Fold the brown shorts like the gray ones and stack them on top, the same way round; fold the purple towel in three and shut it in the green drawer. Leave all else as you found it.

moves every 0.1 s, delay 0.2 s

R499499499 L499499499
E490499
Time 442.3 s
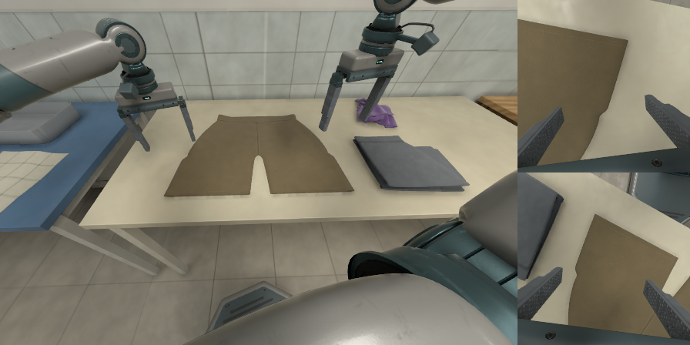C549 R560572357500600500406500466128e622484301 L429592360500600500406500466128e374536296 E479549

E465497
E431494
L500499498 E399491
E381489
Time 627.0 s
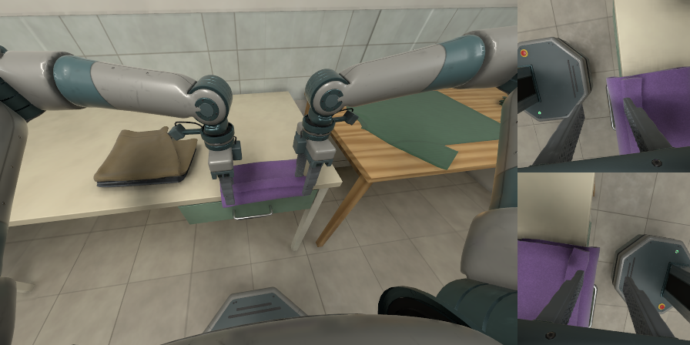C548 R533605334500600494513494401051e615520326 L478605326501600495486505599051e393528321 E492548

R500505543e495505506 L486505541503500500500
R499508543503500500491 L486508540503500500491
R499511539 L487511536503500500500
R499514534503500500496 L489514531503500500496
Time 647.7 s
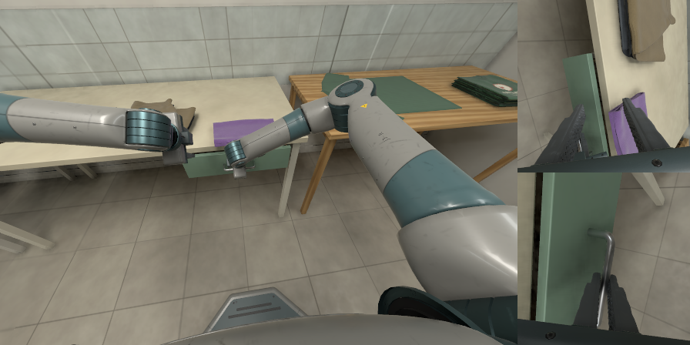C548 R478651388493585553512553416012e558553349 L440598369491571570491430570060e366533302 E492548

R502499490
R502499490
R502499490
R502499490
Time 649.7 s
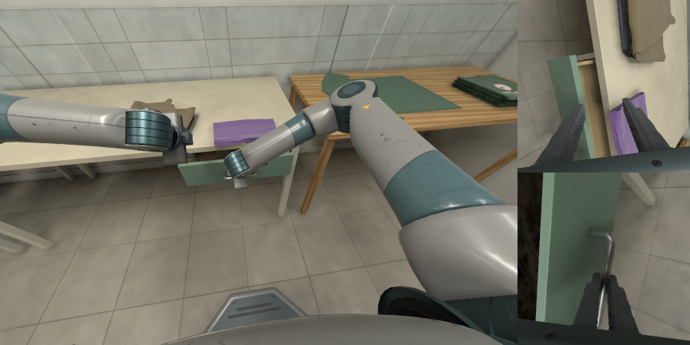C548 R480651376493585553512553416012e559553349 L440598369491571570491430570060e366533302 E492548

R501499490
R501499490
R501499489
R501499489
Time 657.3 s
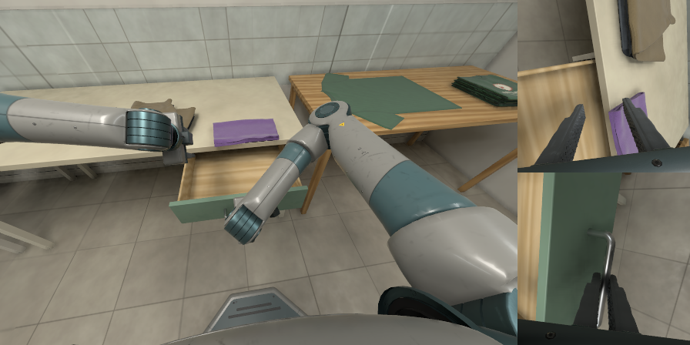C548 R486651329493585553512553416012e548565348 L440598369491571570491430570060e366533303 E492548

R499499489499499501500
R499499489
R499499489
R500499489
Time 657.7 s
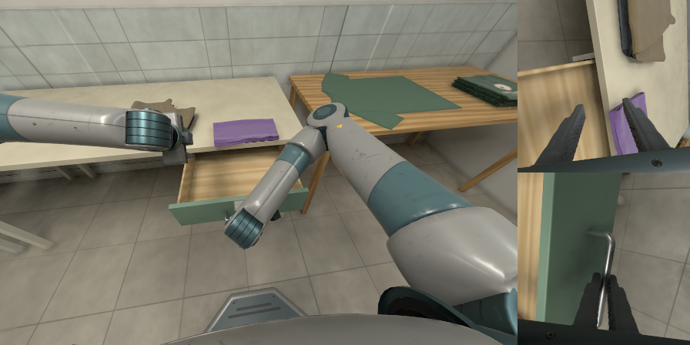C548 R487651327493585553512553416012e547567348 L440598369491571570491430570060e366533303 E492548

R499499489
R499499489
R499499489
R499499489
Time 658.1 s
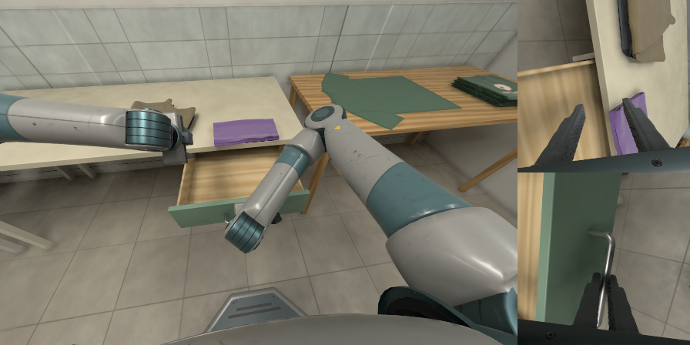C548 R487651324493585553512553416012e546568347 L440598369491571570491430570060e366533303 E492548

R499499489
R500499489
R500499489
R500499489
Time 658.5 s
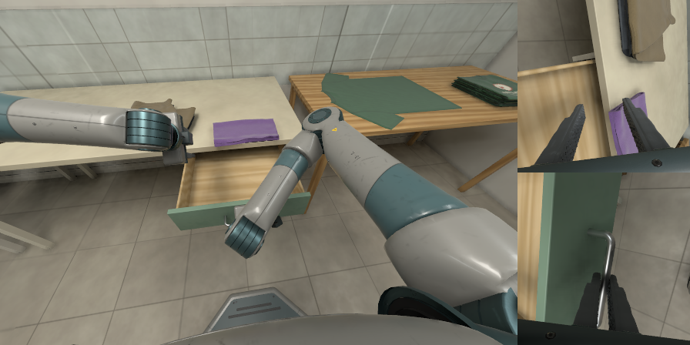C548 R487651322493585553512553416012e544569347 L440598369491571570491430570060e366533303 E492548

R499499489
R499499489
R499499489
R499499489
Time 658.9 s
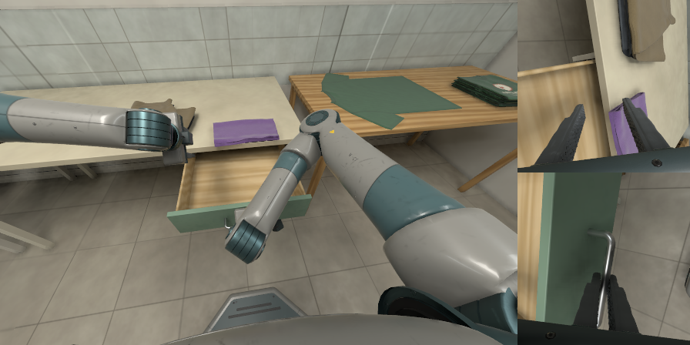C548 R488651319493585553512553416012e543570347 L440598369491571570491430570060e366533303 E492548

R500499489
R500499489
R499499490
hold
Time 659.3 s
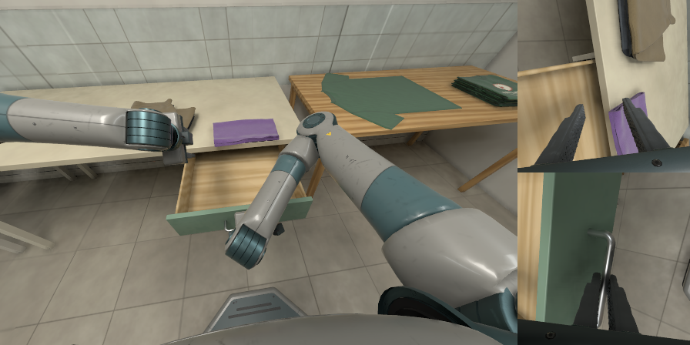C548 R488651317493585553512553416012e541572346 L440598369491571570491430570060e366533303 E492548

hold
hold
hold
hold
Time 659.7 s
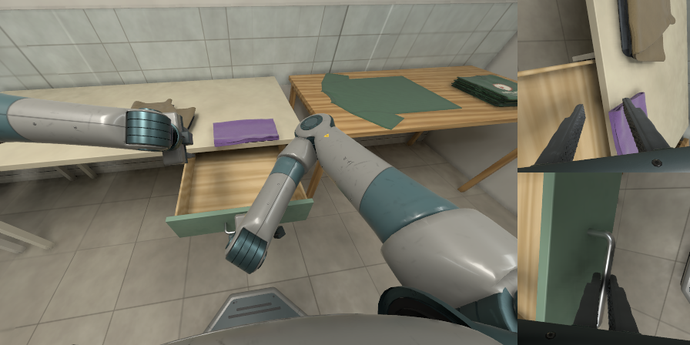C548 R488651315493585553512553416012e540573346 L440598369491571570491430570060e366533303 E492548

B498500500
B497500500
B495500500
B493500500
B491500500
B491500500
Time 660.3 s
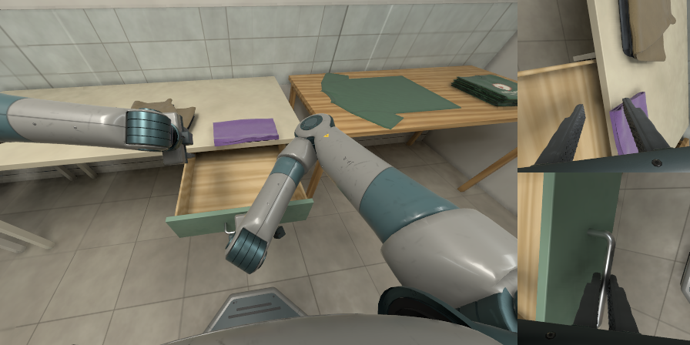C548 R488651315493585553512553416012e540573345 L440598369491571570491430570060e366533302 E492548

B490500500
B490500500
B490500500
B490500500
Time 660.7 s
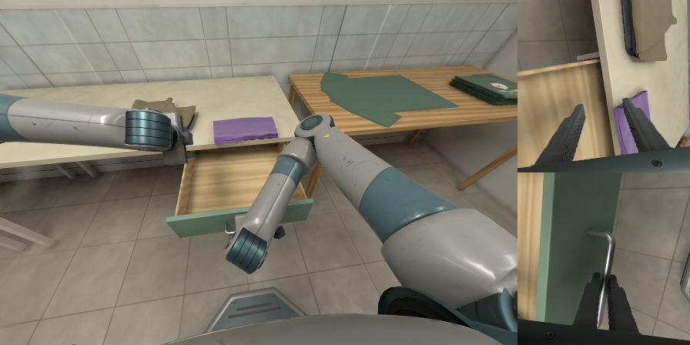C548 R488651315493585553512553416012e540573345 L440598369491571570491430570060e366533302 E492548

B490500500
B491500500
B492500500
B493500500
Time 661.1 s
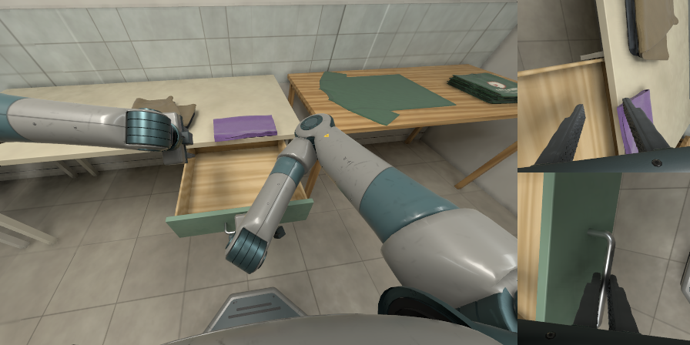C548 R488651315493585553512553416012e540573346 L440598369491571570491429570060e366533303 E492548

B494500500
hold
B498500500
hold
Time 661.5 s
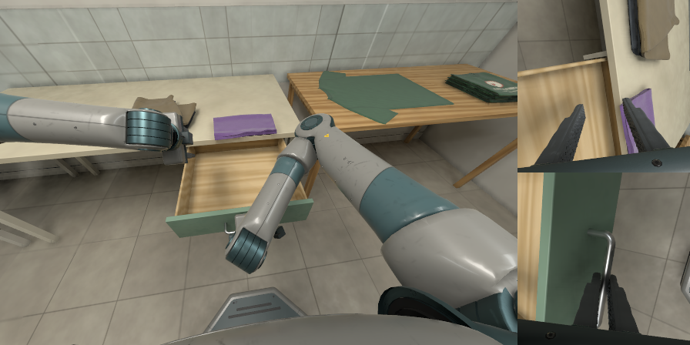C548 R488651315493585553512553416012e540573346 L440598369491571570491429570060e366533303 E492548

hold
hold
R500499499499500500514
R500498499497500500500
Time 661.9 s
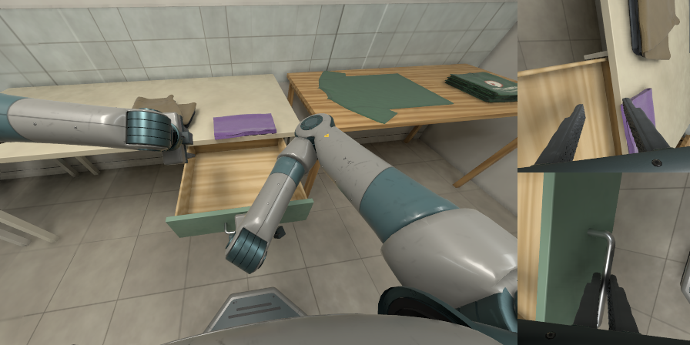C548 R488651315493585553512553416012e540573346 L440598369491571570491430570060e366533303 E492548

R502496499496501499500
R502494498494500500500
R502491496493500500500
R502488495493500499500
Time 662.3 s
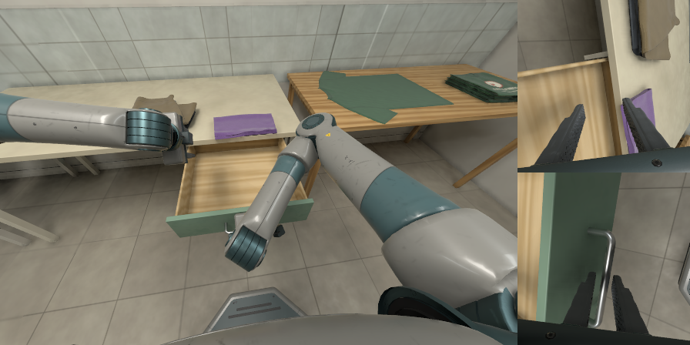C548 R488650315494586550512550414026e542571347 L440598369491571570491429570060e366533303 E492548

R501484494493501499500
R501482493493501499503
R502481493493501500500
R502482493494500500500
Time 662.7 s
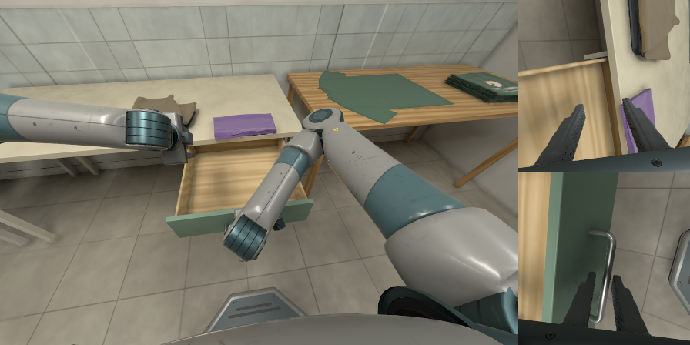C548 R488647314495590543512543411026e545567348 L440598369491571570491429570060e366533303 E492548

R502487495
hold
hold
hold
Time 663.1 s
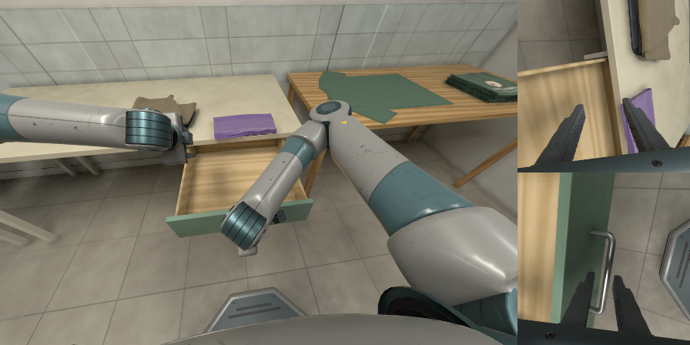C548 R489642312495593538512538408029e547564348 L440598369491571570491429570060e366533303 E492548

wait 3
R503488502 L502501503
R506476505500500500505 L503503506501500500500
R508463509 L505504509502500500500
R510458511500500500504 L506505511503500501503
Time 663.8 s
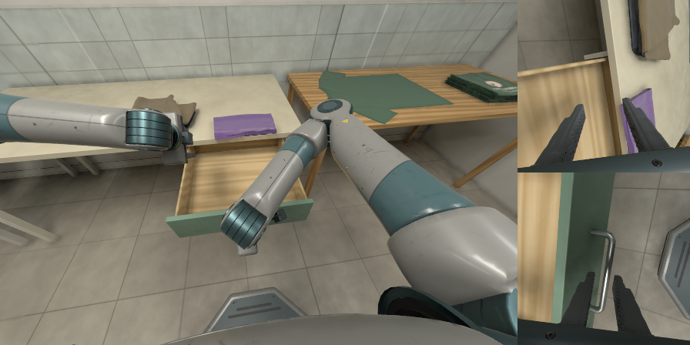C548 R489639313495593537512538408034e549561349 L440599370491571570491429570060e367533303 E492548

R511454514 L506505512
R512453517500501500504 L506506513503500501500
R513455520 L506507514
R513459523500501500504 L507507515503500500500
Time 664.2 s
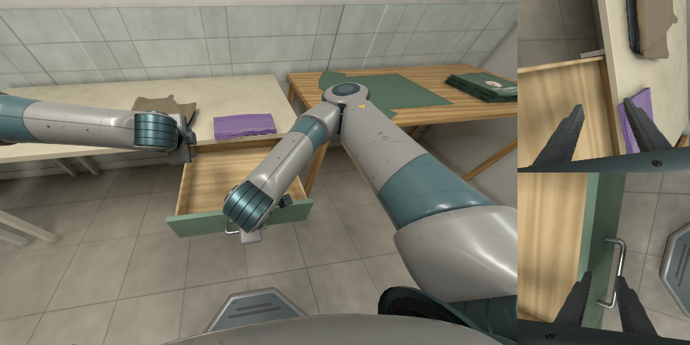C548 R492627316495593537512538408042e556549349 L442601373490569572491428569063e369535306 E492548

R514467526501500500500 L507507517503500500500
R515476529503500500504 L508508517504500500500
R517484534506500501500e538487494 L508509518
R518490539510500501504 L508509518504500501503
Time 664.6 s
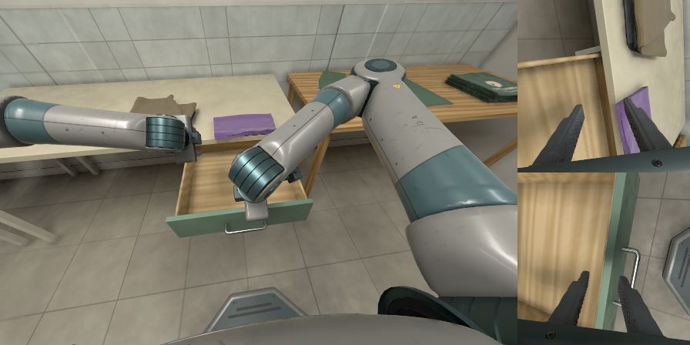C548 R496614324495593537512538408050e568539348 L444603379490567574491426566063e371539309 E492548

R519493546512500502500 L508509520504500501500
R520495552514500502504 L508510519504500501500
R521495558514500502500 L508509520504500500500
R521495563514500502504 L508509520504500500500
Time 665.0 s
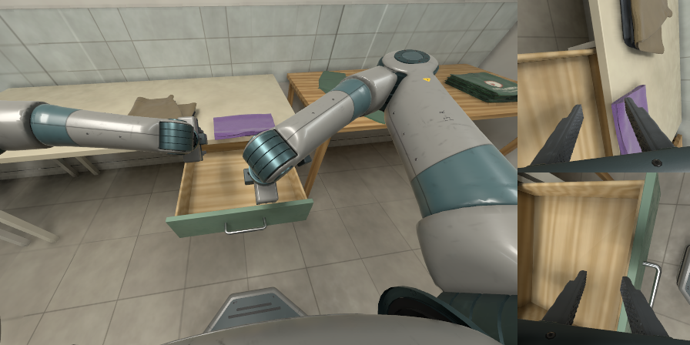C548 R502611337494588546511547412058e580538346 L446607385490564576492423564066e375542312 E492548

R521496566514500502500 L508510520504500500500e513510510
R520496568515500502504e540509488 L509510520504501501503
R518497569515500502500e534508489 L508510520504500501500
R516497569515500502504 L508509520504500501500
